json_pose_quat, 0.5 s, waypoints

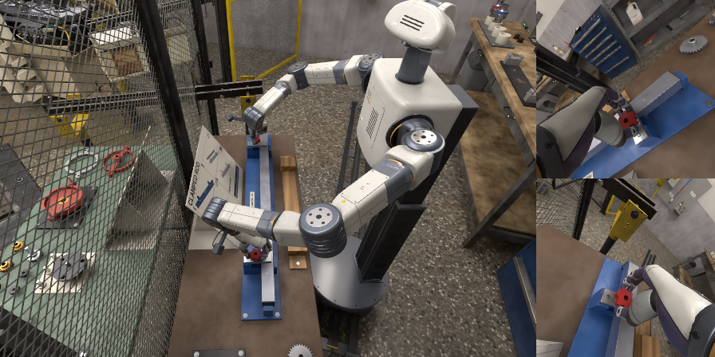R 512 -297 105, 1 0 -100, -18 -98 0, 32, tips 17 25 124, 23 72 125, 7 72 125, -10 42 56, -22 42 51. L 508 304 106, -1 -1 -100, 99 -10 -1, 27, tips 22 -25 124, 25 -67 125, 4 -68 125, -10 -43 55, -22 -42 50. Base. Camera 485 804 985, -2 -69 -72, -100 2 1
{"right": {"position": [0.512, -0.297, 0.105], "rotation": [0.002, 0.996, -0.092, 0.004], "gripper": 0.032, "thumb": [0.017, 0.025, 0.124], "index": [0.023, 0.072, 0.125], "middle": [0.007, 0.072, 0.125], "ring": [-0.010, 0.042, 0.056], "little": [-0.022, 0.042, 0.051]}, "left": {"position": [0.508, 0.304, 0.106], "rotation": [0.001, -0.743, -0.670, 0.007], "gripper": 0.027, "thumb": [0.022, -0.025, 0.124], "index": [0.025, -0.067, 0.125], "middle": [0.004, -0.068, 0.125], "ring": [-0.010, -0.043, 0.055], "little": [-0.022, -0.042, 0.050]}, "base": [0.000, 0.000, 0.000]}

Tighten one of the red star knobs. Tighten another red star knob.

{"right": {"position": [0.511, -0.298, 0.106], "rotation": [0.001, 0.993, -0.114, 0.004], "gripper": 0.018, "thumb": [0.016, 0.033, 0.122], "index": [0.023, 0.068, 0.124], "middle": [0.005, 0.069, 0.124], "little": [-0.021, 0.042, 0.051]}, "left": {"position": [0.507, 0.302, 0.107], "rotation": [0.001, -0.747, -0.665, 0.004], "gripper": 0.013, "thumb": [0.010, -0.066, 0.105], "index": [0.022, -0.050, 0.119], "middle": [0.006, -0.048, 0.116], "little": [-0.022, -0.042, 0.051]}}
